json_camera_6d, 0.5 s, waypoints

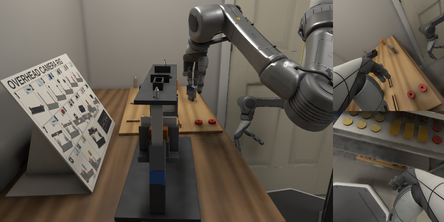R 426 191 1339, 52 85 -7, -81 51 28, 104, tips 9 -10 133, 25 112 135, 7 113 135, -11 113 131. L 101 -85 882, 0 95 32, 17 32 -93, 82, tips 11 -2 134, 26 -100 135, 7 -100 135, -11 -44 71. Base. Camera 1177, 0 -94 -33
{"right": {"position": [0.426, 0.191, 1.339], "rotation": [-0.273, 0.088, -0.958, -0.811, 0.515, 0.278], "gripper": 0.104, "thumb": [0.009, -0.010, 0.133], "index": [0.025, 0.112, 0.135], "middle": [0.007, 0.113, 0.135], "ring": [-0.011, 0.113, 0.131]}, "left": {"position": [0.101, -0.085, 0.882], "rotation": [0.986, -0.055, 0.158, 0.167, 0.318, -0.933], "gripper": 0.082, "thumb": [0.011, -0.002, 0.134], "index": [0.026, -0.100, 0.135], "middle": [0.007, -0.100, 0.135], "ring": [-0.011, -0.044, 0.071]}, "base": [0.000, 0.000, 0.000]}

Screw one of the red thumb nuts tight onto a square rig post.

{"right": {"position": [0.426, 0.191, 1.339], "rotation": [-0.273, 0.087, -0.958, -0.811, 0.515, 0.278], "gripper": 0.104, "thumb": [0.009, -0.010, 0.133], "index": [0.025, 0.112, 0.135], "middle": [0.007, 0.113, 0.135], "ring": [-0.011, 0.113, 0.131]}, "left": {"position": [0.118, -0.012, 0.946], "rotation": [1.000, 0.010, -0.029, -0.031, 0.327, -0.945], "gripper": 0.082, "thumb": [0.011, -0.002, 0.134], "index": [0.026, -0.100, 0.135], "middle": [0.007, -0.101, 0.135], "ring": [-0.011, -0.044, 0.070]}, "base": [0.000, 0.000, 0.000]}
